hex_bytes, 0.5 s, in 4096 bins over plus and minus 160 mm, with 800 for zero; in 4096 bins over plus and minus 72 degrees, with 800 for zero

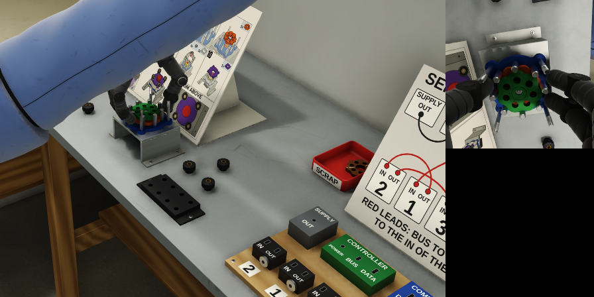R -111 739 1218, 0 100 1, -90 0 -44, 62, tips 0 -43 177, 15 41 178, -15 41 178. Camera 832, 3 56 83, 100 -5 0

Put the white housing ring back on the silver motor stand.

73E8405B08007FB7EB6068007258008008DC8018008DF800
